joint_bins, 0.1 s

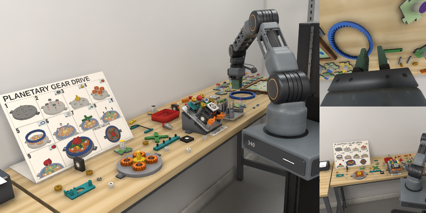R joints 112 38 84 0 58 -46, -133 -488 77, 0 0 -100, 91 42 0, 25. Torso joints 475. Base. Camera 951 747 482, -43 -86 -29, -88 46 -7

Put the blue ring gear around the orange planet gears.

128 131 128 126 126 133 69 128 128 128 128
